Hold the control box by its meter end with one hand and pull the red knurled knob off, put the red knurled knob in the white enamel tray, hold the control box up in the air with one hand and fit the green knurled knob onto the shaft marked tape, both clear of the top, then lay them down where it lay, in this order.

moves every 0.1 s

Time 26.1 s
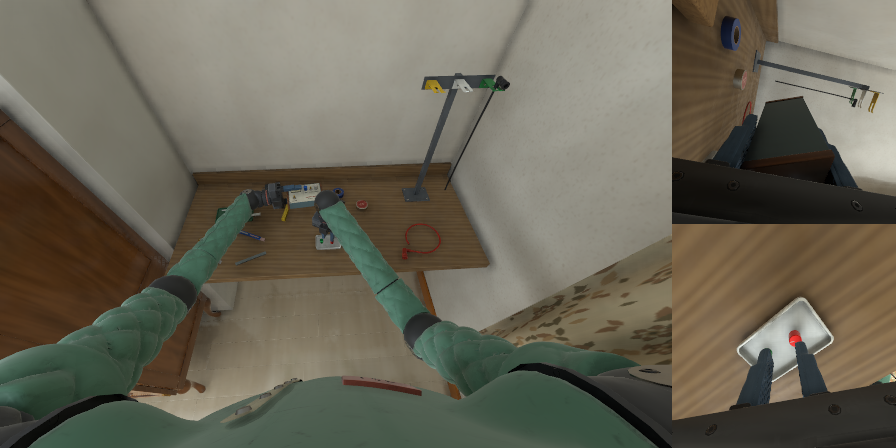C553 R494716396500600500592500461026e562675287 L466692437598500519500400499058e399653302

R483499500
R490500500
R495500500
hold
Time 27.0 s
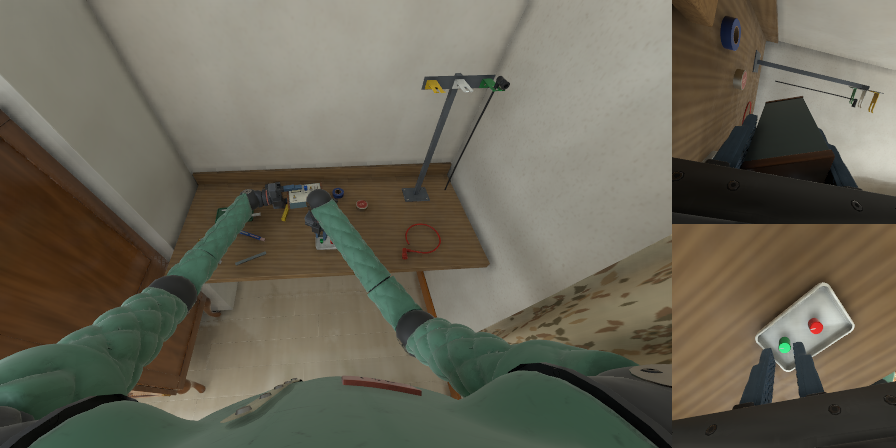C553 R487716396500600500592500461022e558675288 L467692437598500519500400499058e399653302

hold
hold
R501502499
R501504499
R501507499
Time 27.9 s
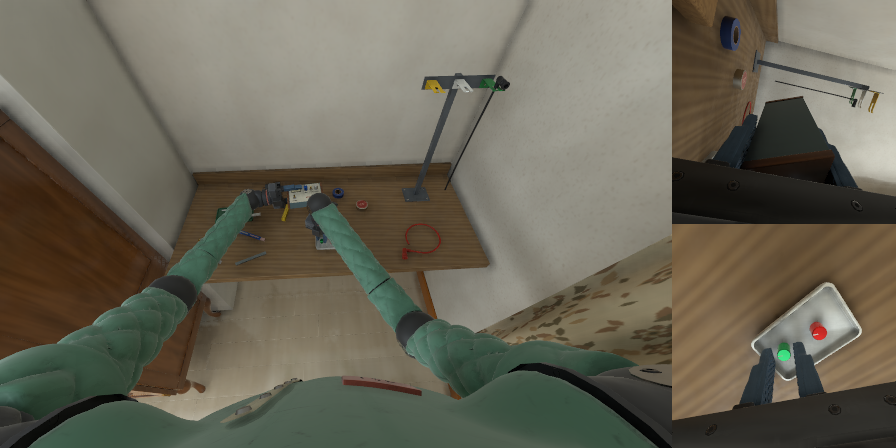C553 R487721396500600500592500461022e558675287 L467692437598500519500400499058e399653302

R501504500e495491517
R501503499
hold
hold
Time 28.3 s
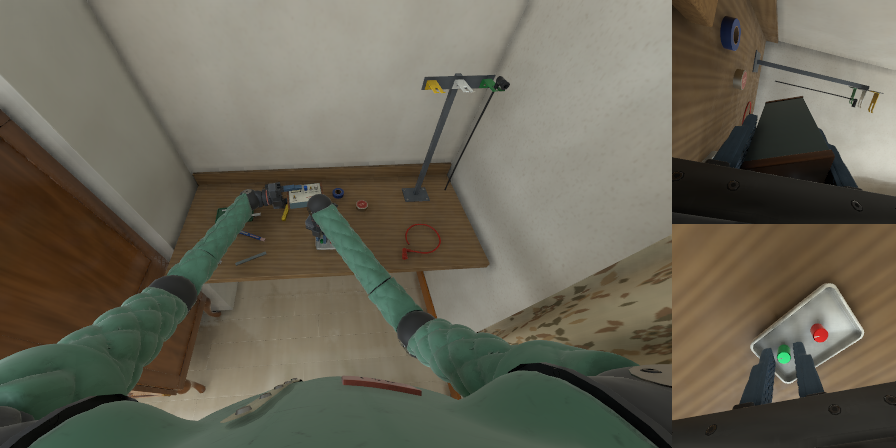C553 R487722396500600500592500461022e559675287 L467692437598500519500400499058e399653302

R501500499501500500478
hold
hold
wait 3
R501496499
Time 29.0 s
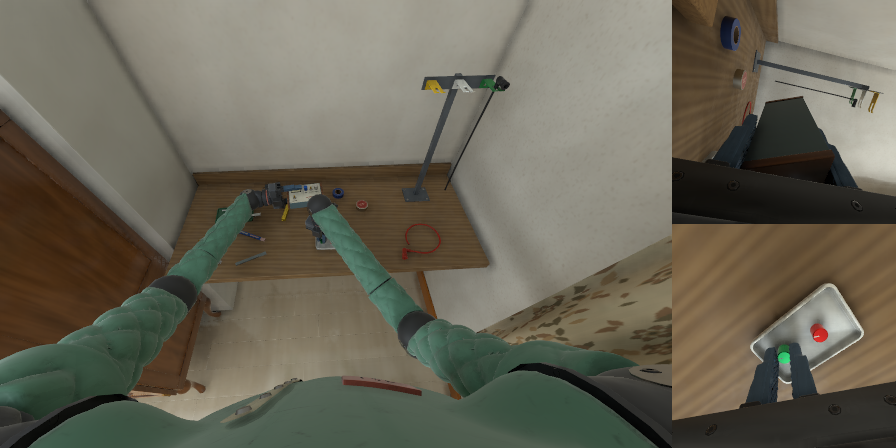C553 R488722396500600501592500461014e559675287 L467692437598500519500400499058e399653302

R500490500
R500480501500502500500
R500472503499505500500
R498464508499510499500
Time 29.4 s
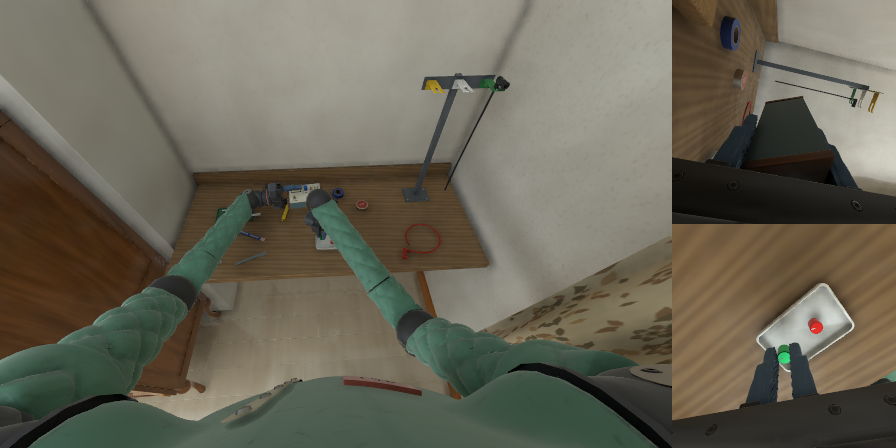C553 R487714397500600500591500458014e558674288 L467692437598500519500400499058e399653302

R496459514500515499500
R496456517500519500500
R496456519500521500500
R495455520500522500500e471477535
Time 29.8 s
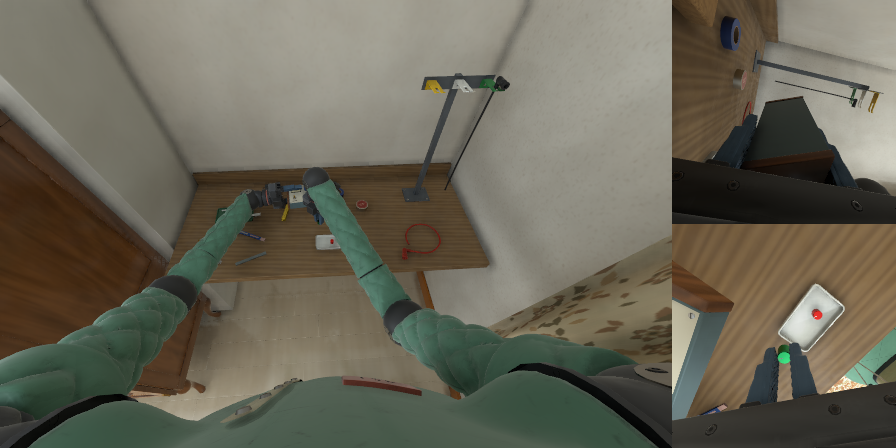C553 R485695404500600500576500436014e548671295 L467692437598500519500400499058e399653302

R494456521500522499500
R494461525500522500500
R492467530500522500500
R491476537500523500500
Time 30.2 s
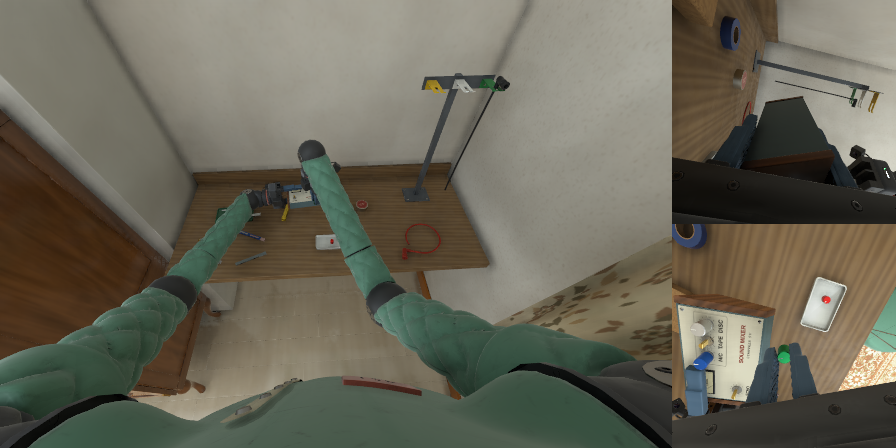C553 R482678415500600499551499414014e537663304 L467692437598500519500400499058e399653302

R489484542501522500500
R490490540501519500500
R491495535501517500500
R495503524501512500500
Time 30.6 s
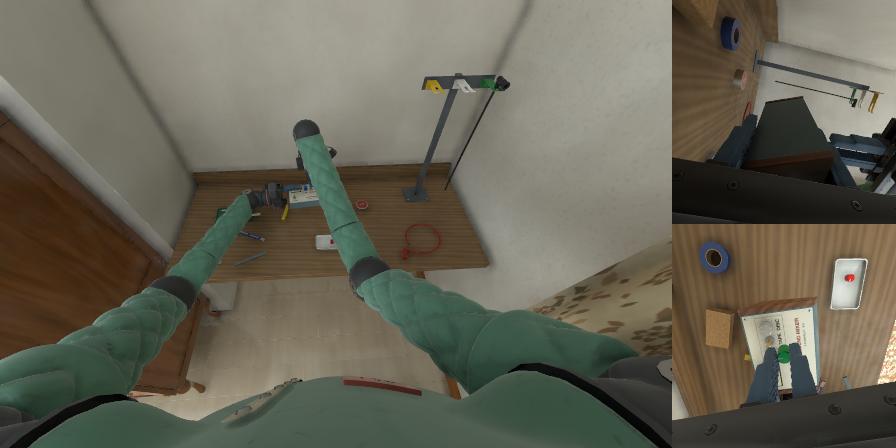C553 R478673430500600498527499404014e526651316 L467692437598500519500400500058e399653301

R498510512501506500500
R501511504501502500500
R501509500
hold
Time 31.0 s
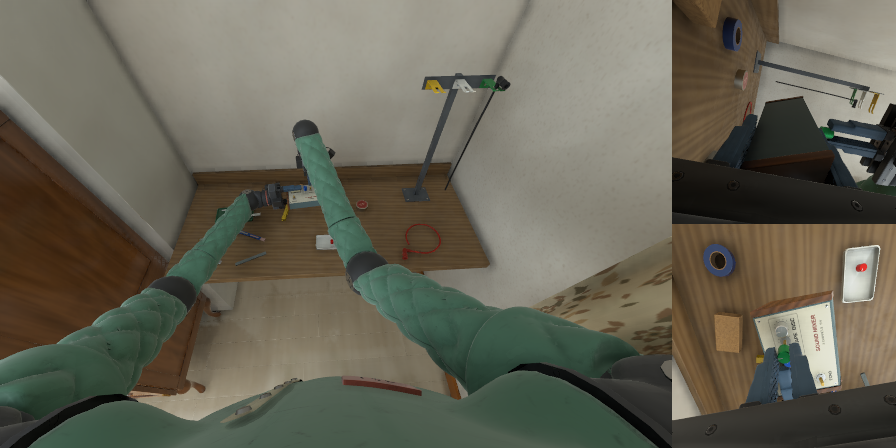C553 R477677435500600499518499402014e525649317 L466693437598500520500400500058e399653301

hold
hold
hold
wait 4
R502500500
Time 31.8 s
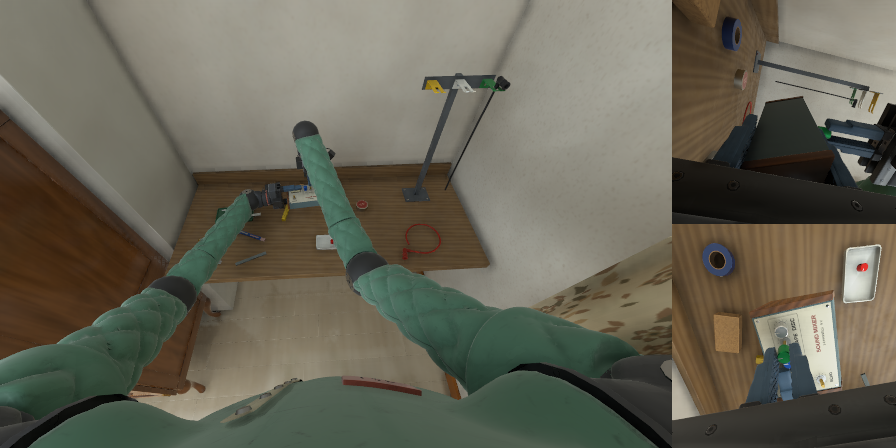C553 R477677435500600499518499402014e525649317 L467692437598500520500400500058e399653301

hold
hold
hold
R501502498
R501503498
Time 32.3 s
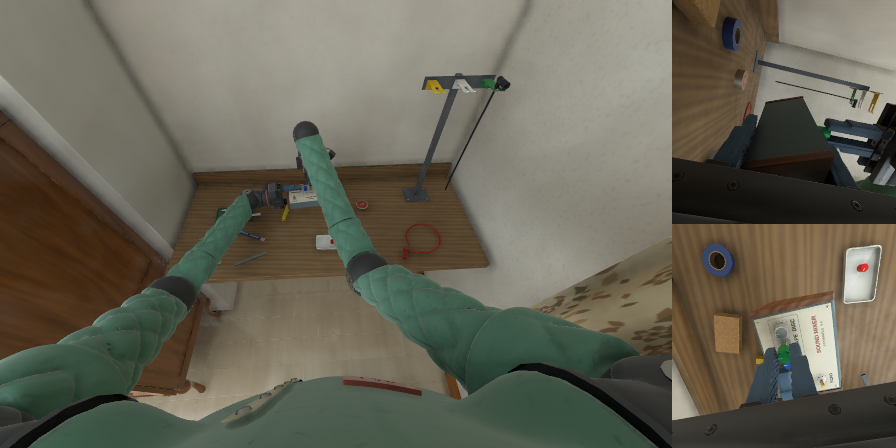C553 R477678435500600499518499402014e525649317 L467693437598500520500400500058e399653301

R501504498e502484518
R500504498
R501505498
R500505499
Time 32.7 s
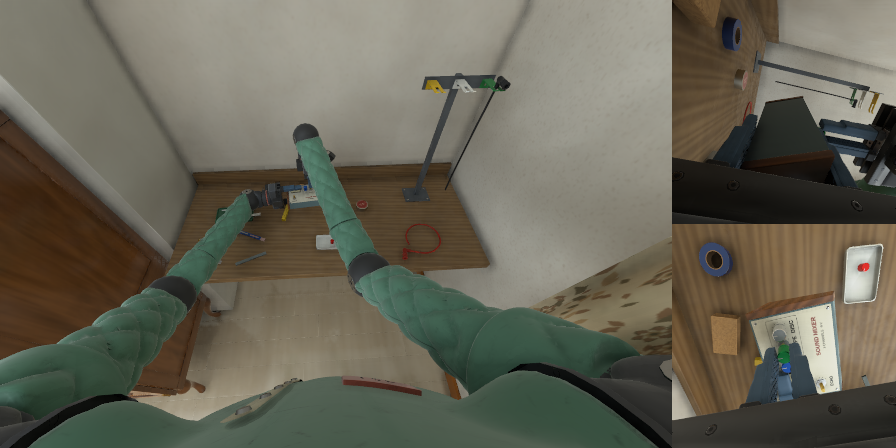C553 R477679435500600499518499402014e526650317 L467693437598500520500400500058e399653301

R501506499
R501505499 L502496499500500499500
R501505499
R501504499
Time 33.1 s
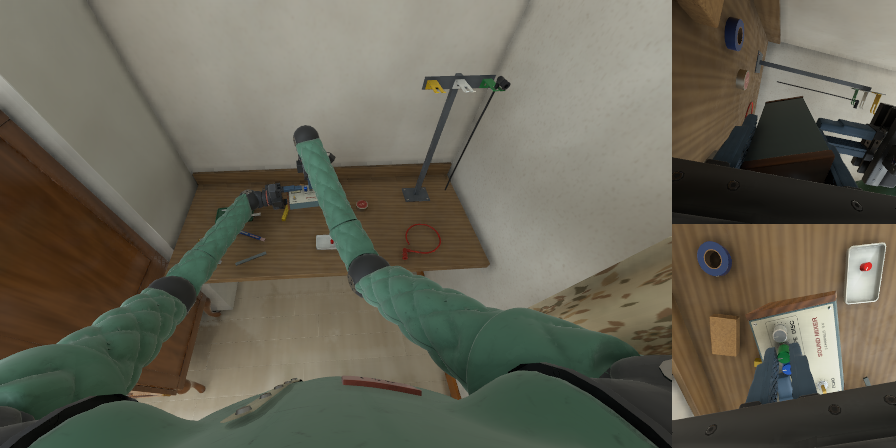C553 R477681435500600499518499402014e526650316 L467693436598501520501400500058e399653301

hold
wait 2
R501503499
R501505499
R501507499
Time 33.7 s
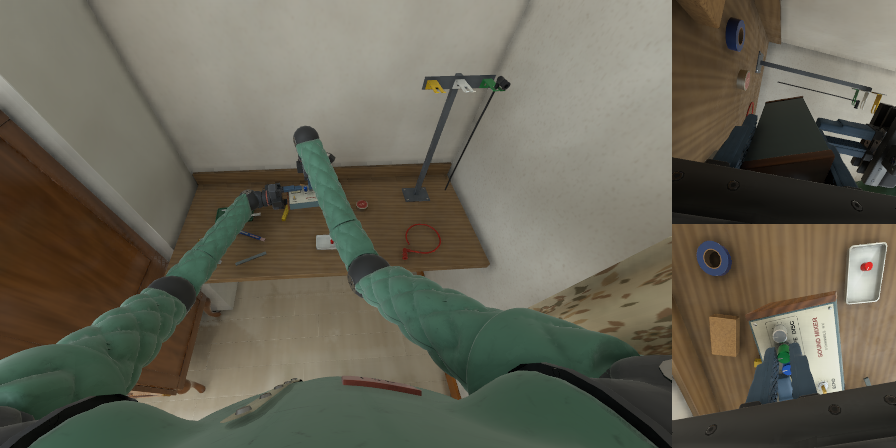C553 R477682435500600499518499402014e526650316 L467693437598501520501400500058e399653301

R501508499
R501509499
R501510499
R502510499
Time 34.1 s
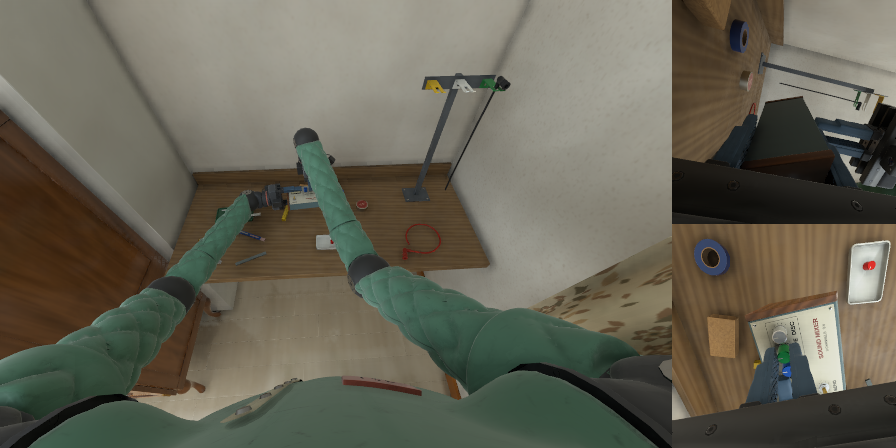C553 R476684435500600499518499402014e526650316 L466695437598503520503400501058e399653301

R502510499
R502510499
R502510499
hold
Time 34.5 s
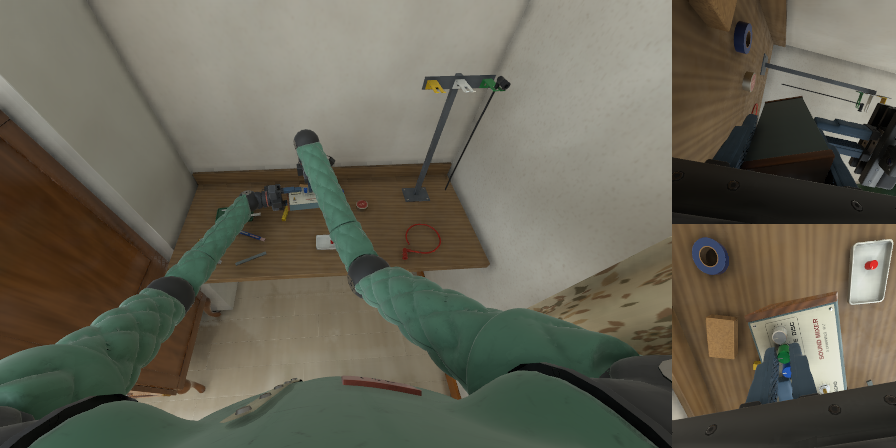C553 R476685435499600499518499402014e526650316 L466695437598504521504400501058e398653301

hold
hold
hold
R502505498
R502503498500500500500
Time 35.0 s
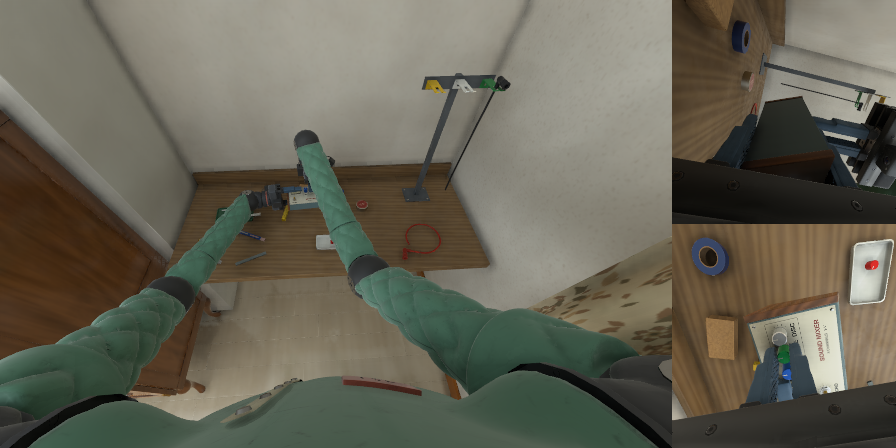C553 R476685435499600500518500402014e526650316 L466695436598503520503400501058e399653301

R502500499
R502497499500500500500
R501497499
R501498499
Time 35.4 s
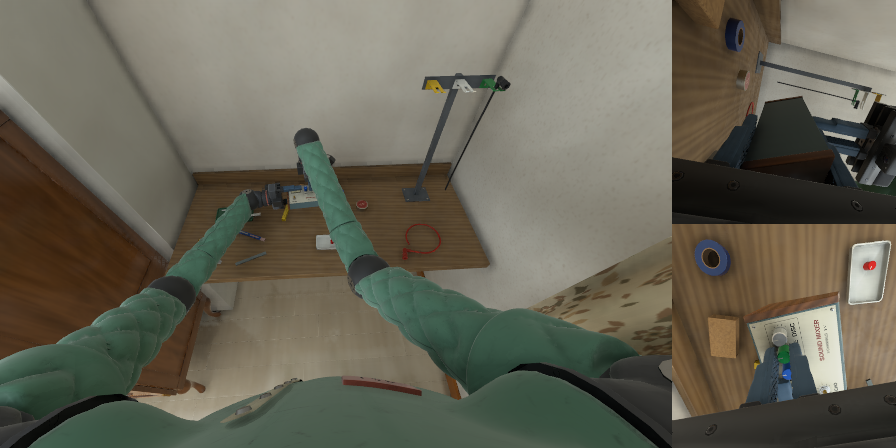C553 R477683435499600500518500402014e526650316 L466693437598501520501400500058e399653301

R501499499
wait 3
R501500499
hold
R501499499
hold
hold
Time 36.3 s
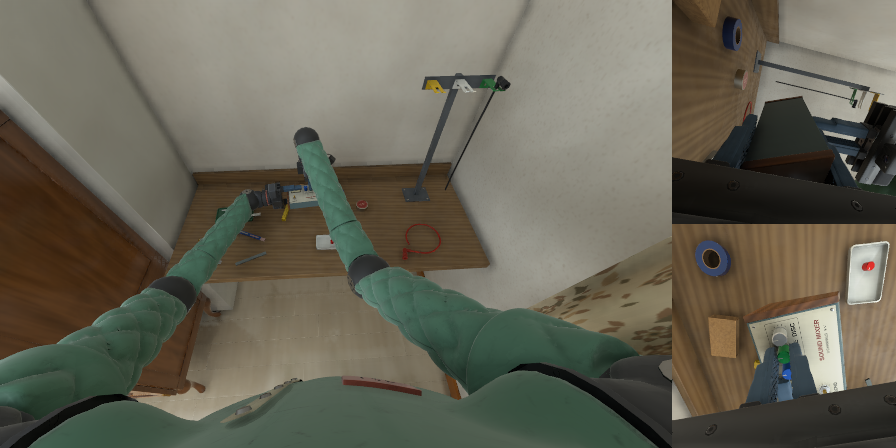C553 R477683435500600500518500402014e526650316 L467693437598500520500400500058e399653301

hold
R501499499
R501498499
R501497499
R501497499
hold
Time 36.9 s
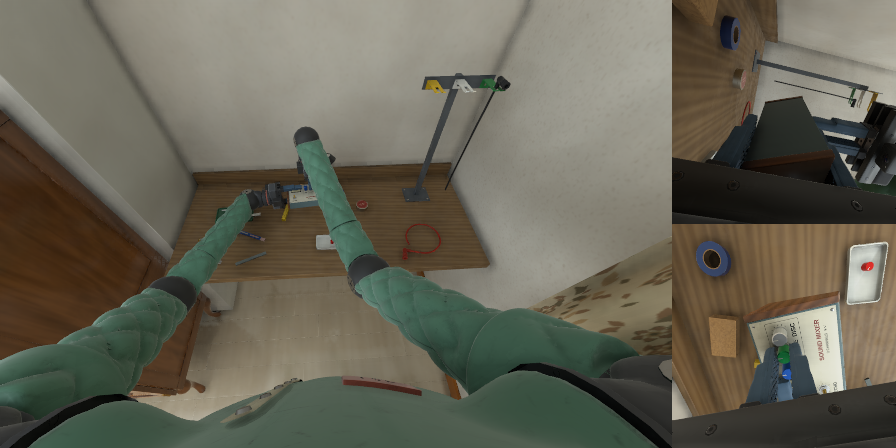C553 R477682435500600500518500402014e526650316 L467692437598499519499400500058e399653301

hold
R500498499500500500540
R500498499500500500540
R501499500500500501540
R501499500500500501540
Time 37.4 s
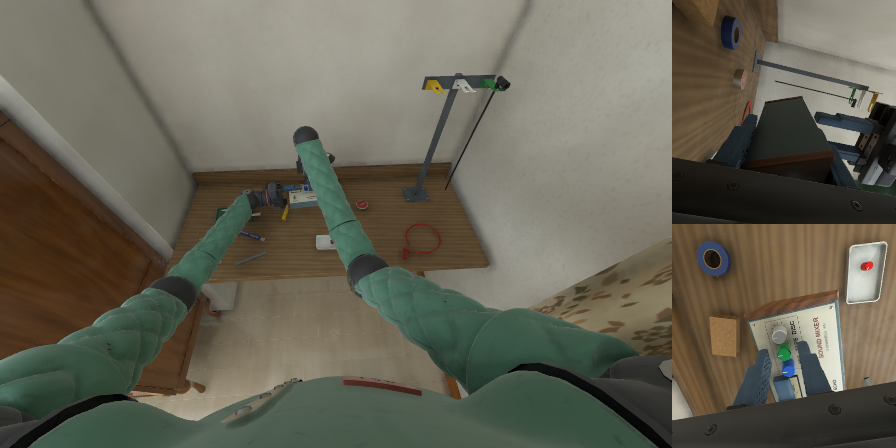C553 R476682435500600500518500402030e526650316 L467692437598500519500400500058e399653301

R501500499500500500540
R501500499500500500540
R501501499500500500540
hold
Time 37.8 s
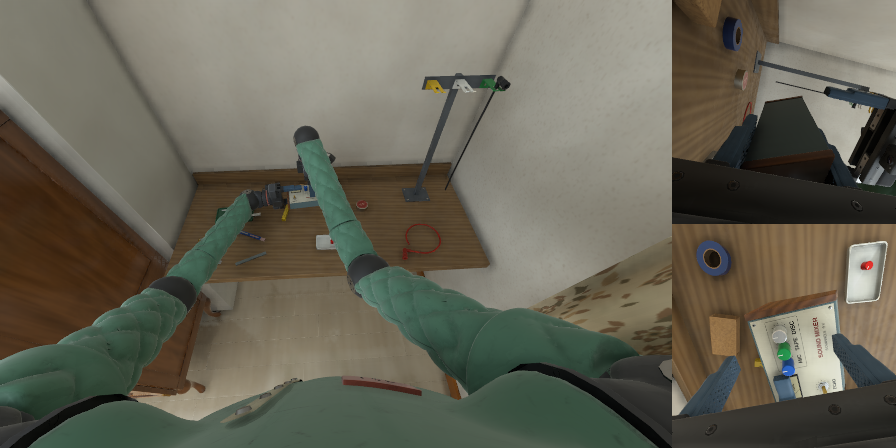C553 R477682435499600499518500402103e526650316 L467693437598500520500400500058e399653301

R501500499
hold
hold
R500502497497500500500 L501497500502500500500
R497505494493500499500 L501497500504500500500
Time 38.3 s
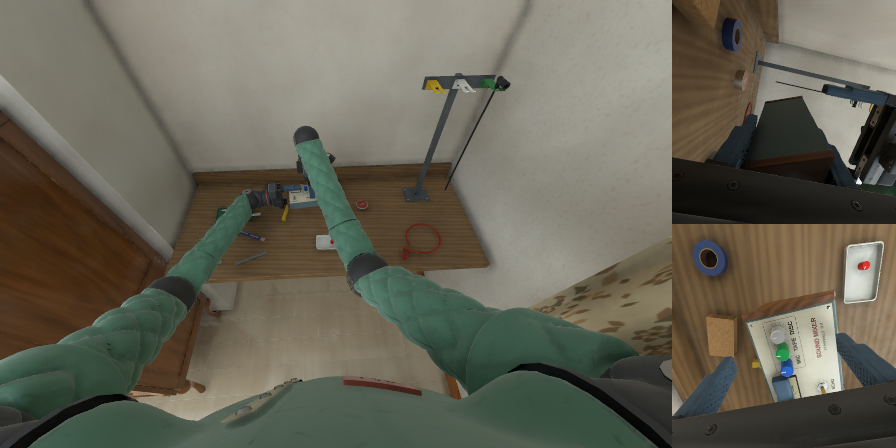C553 R476682434500600496518496402110e525650317 L467692437598500520501400498058e399653301

R495510490489499498500 L502497499506500501500
R495515487486499498500 L502497499507500501500
R497519487487500498500 L501497499506500501500
R498521488491500499500 L501497499504500500500
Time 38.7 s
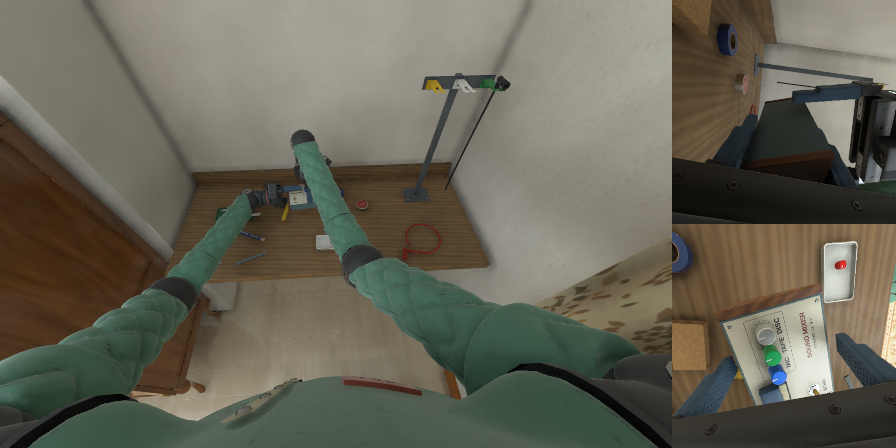C553 R474688430503598480518480404110e522645320 L467692437598500520502400490058e400654301

R500522490494500500500
R501517493497500500500 L502497499
R502511496
R502505499
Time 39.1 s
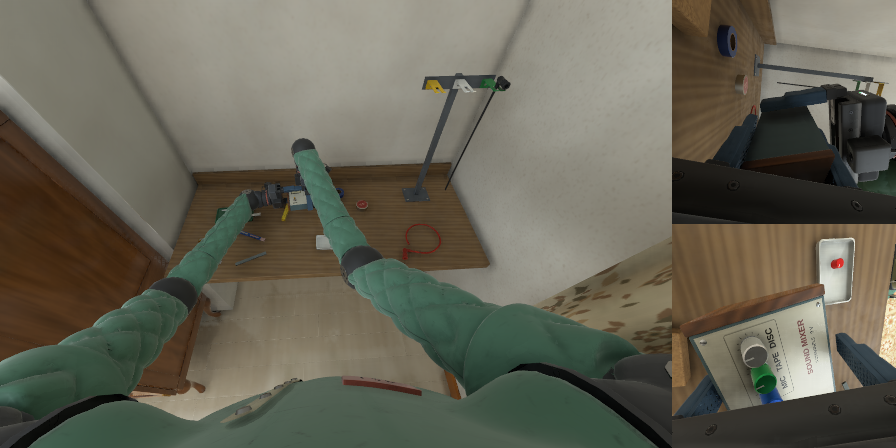C553 R474696427503596473518473405110e521645320 L467693436598500520503401489058e400654300

hold
R501499500
R500498500501500500460
R500498500500500500460
